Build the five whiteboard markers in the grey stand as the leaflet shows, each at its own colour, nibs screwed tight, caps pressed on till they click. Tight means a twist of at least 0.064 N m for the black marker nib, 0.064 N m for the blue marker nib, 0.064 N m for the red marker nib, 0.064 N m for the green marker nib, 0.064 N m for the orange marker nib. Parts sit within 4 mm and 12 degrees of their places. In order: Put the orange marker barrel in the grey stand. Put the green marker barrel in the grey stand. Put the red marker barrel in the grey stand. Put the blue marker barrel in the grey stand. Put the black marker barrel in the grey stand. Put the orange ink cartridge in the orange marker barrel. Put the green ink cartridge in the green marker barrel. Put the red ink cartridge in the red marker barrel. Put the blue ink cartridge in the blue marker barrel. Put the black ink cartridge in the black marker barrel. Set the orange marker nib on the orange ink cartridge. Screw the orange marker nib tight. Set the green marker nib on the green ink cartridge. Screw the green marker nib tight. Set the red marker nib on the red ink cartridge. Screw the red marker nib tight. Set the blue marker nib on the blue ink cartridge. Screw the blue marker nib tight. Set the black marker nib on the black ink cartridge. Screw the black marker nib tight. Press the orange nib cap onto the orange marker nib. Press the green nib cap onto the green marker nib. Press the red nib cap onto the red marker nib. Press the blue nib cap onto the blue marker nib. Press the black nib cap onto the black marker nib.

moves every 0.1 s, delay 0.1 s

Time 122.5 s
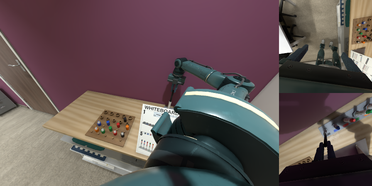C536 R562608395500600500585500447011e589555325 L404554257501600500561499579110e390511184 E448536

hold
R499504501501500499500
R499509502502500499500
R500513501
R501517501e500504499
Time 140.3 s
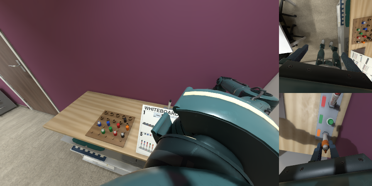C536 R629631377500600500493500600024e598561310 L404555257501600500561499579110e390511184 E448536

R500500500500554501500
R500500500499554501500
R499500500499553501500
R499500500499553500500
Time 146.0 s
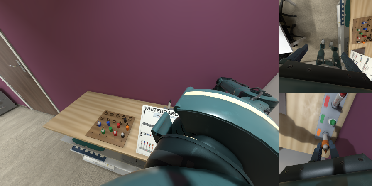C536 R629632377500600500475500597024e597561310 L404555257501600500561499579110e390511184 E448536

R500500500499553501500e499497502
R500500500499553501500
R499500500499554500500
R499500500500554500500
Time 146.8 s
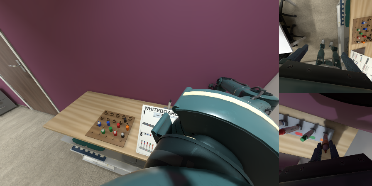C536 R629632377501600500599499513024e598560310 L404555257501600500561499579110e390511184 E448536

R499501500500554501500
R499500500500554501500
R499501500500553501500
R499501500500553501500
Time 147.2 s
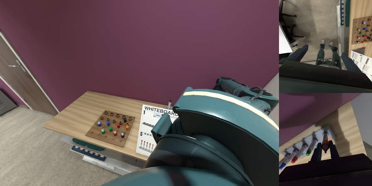C536 R629632377501600500578499437024e598561310 L404555257501600500561499579110e390511184 E448536

R499501500500554501500
R500501500500554501500
R500501500500553501500
R500501500500553501500e500497501
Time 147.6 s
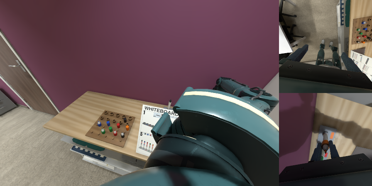C536 R629632377501600500509500400024e597561310 L404555257501600500561499579110e390511184 E448536

R500501500500542501500
R500501500500521500500
hold
hold
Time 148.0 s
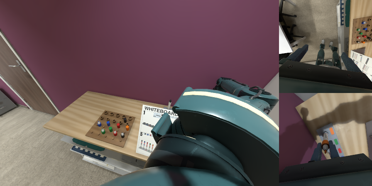C536 R629632377500600500453500412024e597560311 L404555257501600500561499579110e390511184 E448536

hold
R500501500500500500510
hold
hold
R500500500
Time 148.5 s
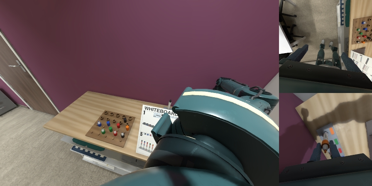C536 R629632377500600500453500412033e598560310 L404555257501600500561499579110e390511184 E448536

R500499500500488500500
R500499500500466500500
R500500500500451500500
R500500500500447500500
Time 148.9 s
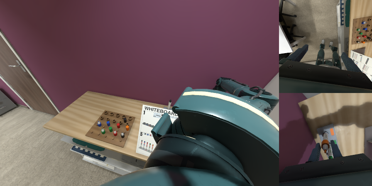C536 R629632377500600500474500403034e598560310 L404555257501600500561499579110e390511184 E448536

R500500500500447500500
R500500500501446500500
R500500500501446500500
R500500500500447500500
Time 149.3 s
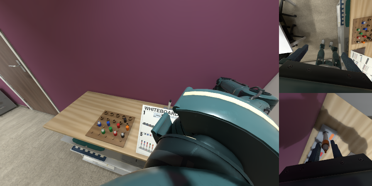C536 R629632377500600500551500414034e597561310 L404555257501600500561499579110e390511184 E448536

R500500501500447499500
R500500501500446499500
R500500500500446500500
R500500500500446500500
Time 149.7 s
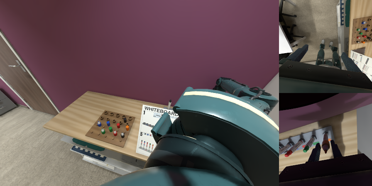C536 R629632377500600500597500477034e597561311 L404555257501600500561499579110e390511184 E448536

R500500500501447500500
R500500500501447500500
R500500500500446500500
R500500500500446499500
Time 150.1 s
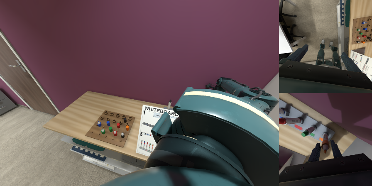C536 R629632377500600500584500554034e597561310 L404555257501600500561499579110e390511184 E448536

R499500500501446499500
R500500499501447500500
R501499500500447500500
R500500501500446499500
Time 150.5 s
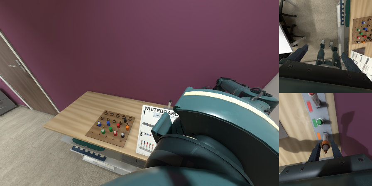C536 R629632377500600500519500598034e598561310 L404555257501600500561499579110e390511184 E448536

R500500501500458499500
R500500499500480500500
hold
R500500500
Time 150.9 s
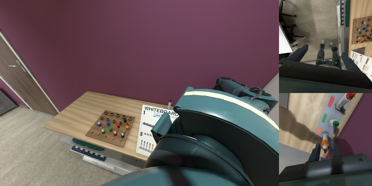C536 R629632377500600500462500592034e597561310 L404555257501600500561499579110e390511184 E448536

R500500501500500500486
hold
R500500500
hold
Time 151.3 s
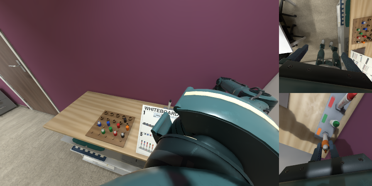C536 R629632377500600500461500592024e597561311 L404555257501600500561499579110e390511184 E448536

R500500500500512500500
R500500500500534500496
R500500500500549500500
R500500500500553500500
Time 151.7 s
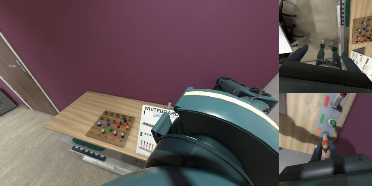C536 R629632377500600500484500599024e597561310 L404555257501600500561499579110e390511184 E448536

R500500500500553501500
R500500500499553501500e499497503
R500500500499554501500
R499500499499554500500
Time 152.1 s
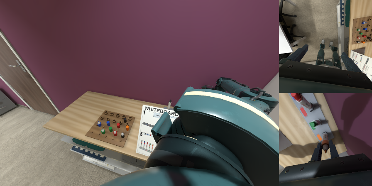C536 R629632377500600500559500581024e597561310 L404555257501600500561499579110e389511184 E448536

R499501499500554500500
R500501499500554501500
R500501500500553502500
R499501500499553501500
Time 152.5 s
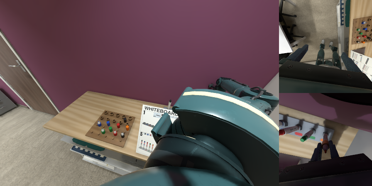C536 R629632377501600501599499513024e598560310 L404555257501600500561499579110e390511184 E448536

R499501500499554501500
R499501500500554501500
R499501500500554501500
R499501500500553501500
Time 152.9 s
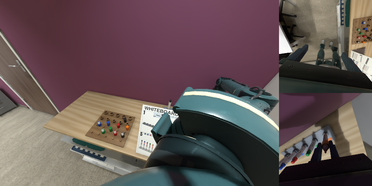C536 R629632377501600500578499437024e598561310 L404555257501600500561499579110e390511184 E448536

R499501500500553501500
R499501500500554501500
R499501500500554501500
R500501500500553501500
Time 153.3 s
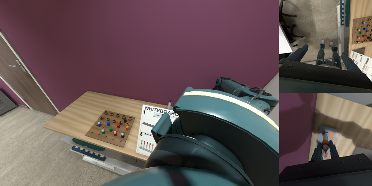C536 R629632377501600500509500400024e597561310 L404555257501600500561499579110e390511184 E448536

R500501500500541501500
R500501501500521501500
hold
hold
